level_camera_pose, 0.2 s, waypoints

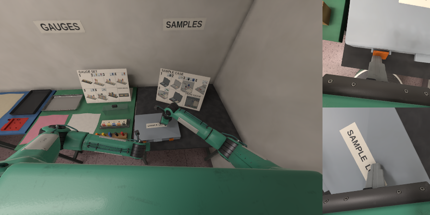R -3 752 425, -35 93 10, 20 -3 98, 0. L -128 782 256, -3 91 42, 100 1 6, 0. Base. Camera 819, 0 80 60, 100 0 0
R499688356465593510520497598000 L468695314497591542600501506000 B500500500

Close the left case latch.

R499691355466594508522499598000 L467699321497591542600501506000
